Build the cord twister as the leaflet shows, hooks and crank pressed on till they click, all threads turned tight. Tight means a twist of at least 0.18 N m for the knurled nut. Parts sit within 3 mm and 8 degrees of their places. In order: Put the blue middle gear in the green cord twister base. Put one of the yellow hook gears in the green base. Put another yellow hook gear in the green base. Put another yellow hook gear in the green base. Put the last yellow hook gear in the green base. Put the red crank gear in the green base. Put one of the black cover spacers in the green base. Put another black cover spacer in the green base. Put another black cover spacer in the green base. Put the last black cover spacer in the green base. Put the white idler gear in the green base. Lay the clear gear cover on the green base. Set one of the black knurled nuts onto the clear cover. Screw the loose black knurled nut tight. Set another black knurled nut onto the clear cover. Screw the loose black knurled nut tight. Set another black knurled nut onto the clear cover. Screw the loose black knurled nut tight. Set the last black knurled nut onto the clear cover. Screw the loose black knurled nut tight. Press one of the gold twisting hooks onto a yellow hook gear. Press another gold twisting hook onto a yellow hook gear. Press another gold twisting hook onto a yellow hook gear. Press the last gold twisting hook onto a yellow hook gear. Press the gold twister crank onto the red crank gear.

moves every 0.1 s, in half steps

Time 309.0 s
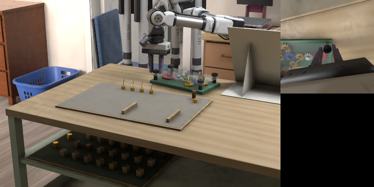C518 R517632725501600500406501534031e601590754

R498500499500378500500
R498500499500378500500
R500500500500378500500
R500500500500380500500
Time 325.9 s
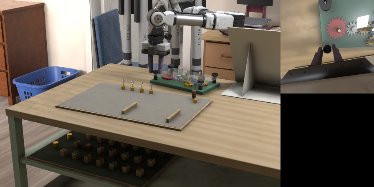C518 R517633725500600500589499454031e601585754

R500500500500434500469e501496498
R500500500500452500500
R502500501500476500500
R500502500500508500500
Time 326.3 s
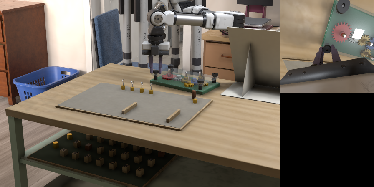C518 R517632725500600500599500486024e602584754

R500500500500534500500
R500500500500568500500e499500497
R500502500500586500500
R500502500500566500500
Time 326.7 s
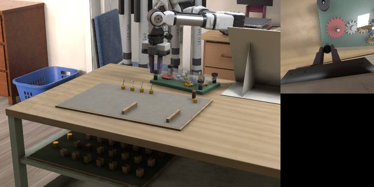C518 R517632725500600500584500446024e601585754

R500502500500532500500
hold
hold
R500502500500504500513
hold
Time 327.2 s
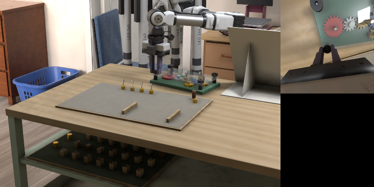C518 R517632725500600500580500441024e601585754

hold
hold
R500500500
hold
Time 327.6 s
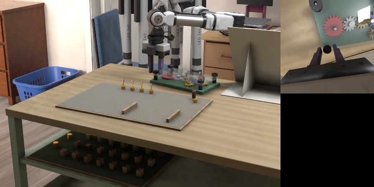C518 R517633725500600500580500439037e601585754

R500496500
R499488497
R496476489500498500479
R483470461500494500500
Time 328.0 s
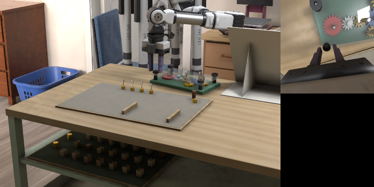C518 R516630724500600500580500440037e601584754

R468472430500490500500e452476471
R456482400501484498500e429476463
R450492384500482500500e416484459
R451500387500484500500e412496461
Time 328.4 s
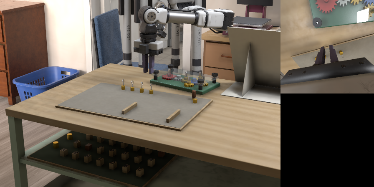C518 R509626707501600501585500447016e588581747

R458500401497486501500e423490471
R469510433
R481510456497496501500
R492504479
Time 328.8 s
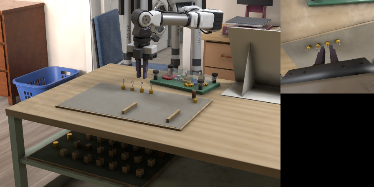C518 R502627691500600501588500453016e576580743

R497504492498498499500
hold
hold
hold
R502508501
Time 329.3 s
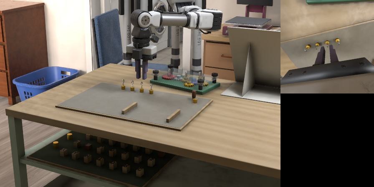C518 R502628691500600500589500454016e575580742

R502520501
R502536501
R500546500
R500542500
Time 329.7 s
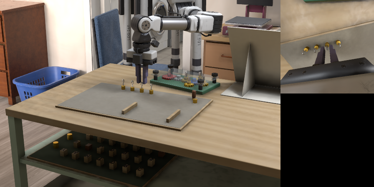C518 R502634691500600500589500454016e576584742

R500530500500500500484
R500516500
hold
hold
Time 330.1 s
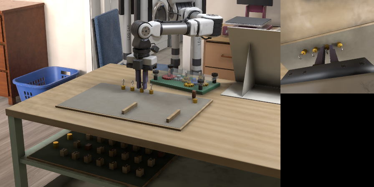C518 R502638691500600500589500454015e576586742

hold
hold
R500498500
R500492500
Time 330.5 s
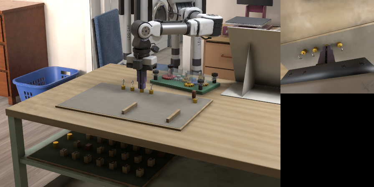C518 R502637691500600500589500454003e576586742

R500486500
R500478500500496500500
R502468501500488500500e500478500
R516448503500470500500e510468502
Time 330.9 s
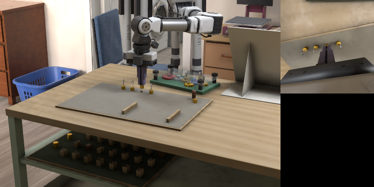C518 R502634691500600500590500457003e576584742

R536434508500450500500e527462508
R566442515500430500500e555474519
R590462524500420500500e580480533
R603482526502416501500
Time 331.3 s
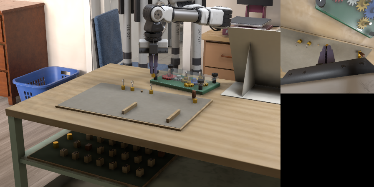C518 R513623694500600499600500498003e586578746

R605492527502416501500
R606498527502414501500e587500549
R607502530501416498500e585496555
R604502528501424498500e576496555
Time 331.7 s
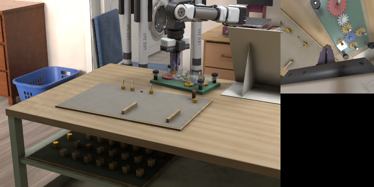C518 R537622700500600500580500560003e603578756

R592506525501436498500
R568506516502458501500
R543508511502480501500
R520506505500494500500
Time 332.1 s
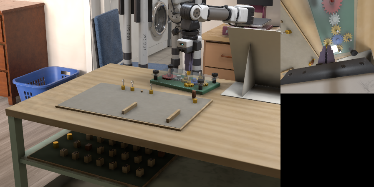C518 R550623704500600500563500578003e613579764

hold
hold
hold
R498504499
R498510499502500501500
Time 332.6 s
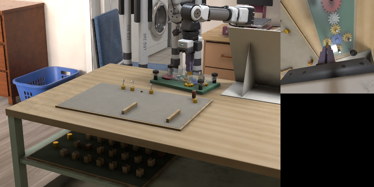C518 R550624704500600500562500578003e614579765

R500516500
R500516500
R500518500
R500520500
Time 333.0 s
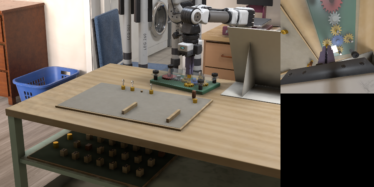C518 R550627704500600501562499578003e614581765

R500520500
R500518500
R500524500e500502500
R500528500
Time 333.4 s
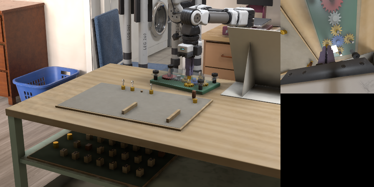C518 R550628704500600500562500578003e614582765

hold
hold
R500510500
R500496500
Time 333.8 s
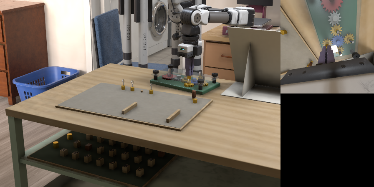C518 R550628704500600500562500578003e614581765

R500492500
hold
hold
R500494500500500500513
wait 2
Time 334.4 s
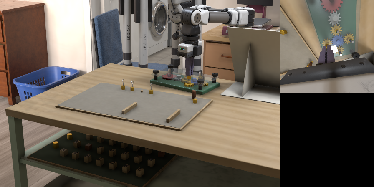C518 R550628704500600501562499578003e614581765

hold
hold
hold
R500494500
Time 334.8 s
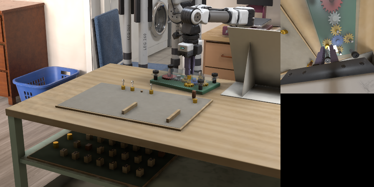C518 R550627704500600501562499578016e614581765

R500480500
R496456498500496500500
R489432495500488500500
R471434487500466500500e474456481
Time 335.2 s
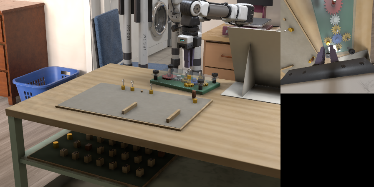C518 R548617703500600501558499581016e613577764

R447462477500438500500e456464466
R428490469500418500500e441476455
R425500467500412500500e439484456
R431500468500410500500e441484461
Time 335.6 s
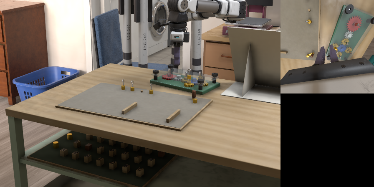C518 R535614697500600501507499600016e603572756

R434500471500410500500e440486463
R434500471498410499500e442486469
R432500471498410499500e439490470
R431500468500410500500e433492469
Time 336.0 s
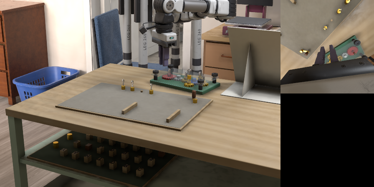C518 R522614691500600500447500585016e591569750

R427502466500410500500e428492471
R437522473500420500500e440502477
R461554484498440499500e469520486
R485570493500464500500e493532492
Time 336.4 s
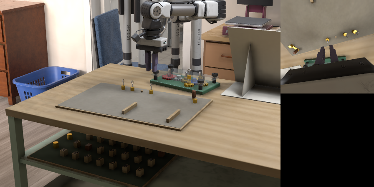C518 R511621686501600500413500550016e579570745

R496560498499484502500e505526498
R500536500e504518497
hold
R500504500
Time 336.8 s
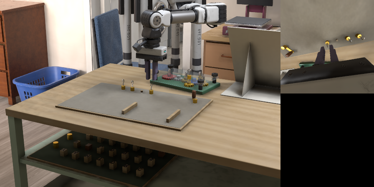C518 R511627686500600500411500546016e580574744

hold
hold
R500508500
R499520502
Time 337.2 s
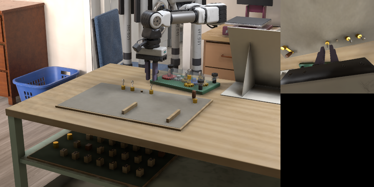C518 R511628686500600500411500546016e580574744

R499538502
R500548500
R500544500
R500530500500500500484
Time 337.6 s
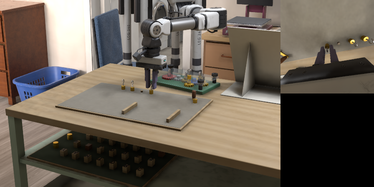C518 R511636686500600500411500546016e580579744

R500514500
hold
hold
hold
hold
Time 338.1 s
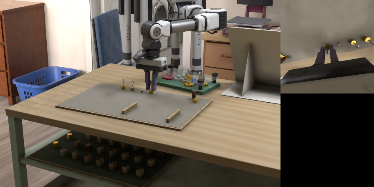C518 R511638686500600500411500546016e580580744

hold
hold
hold
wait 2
R500494500
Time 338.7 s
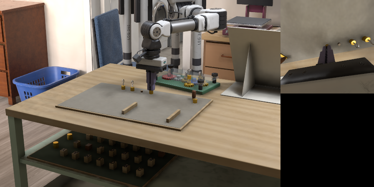C518 R511638686500600500411500546003e580580744

R500486500
R500476500500498500500
R500466500500492500500e499476502
R502440501500478500500e500460504
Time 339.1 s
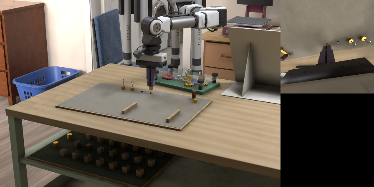C518 R511632686500600500410500543003e580577744

R510416502500462500500
R536404512500446500500
R569408523502436501500e553450529
R599436535502428501500e583460545
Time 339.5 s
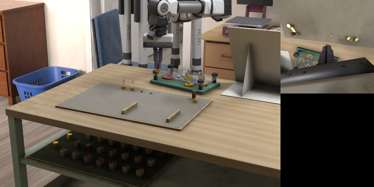C518 R520614689500600500400500507003e586568748

R617466541503424499500e598470559
R629492545503422499500e605482569
R631498546502422501500e601486576
R630506547500424500500e595492580
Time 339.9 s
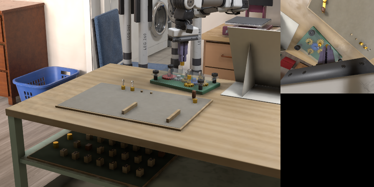C518 R542612697500600500408500461003e605563761

R623514544501428498500e583496578
R602534536501438498500e566508566
R574554526503452499500e548518549
R540554514500472500500
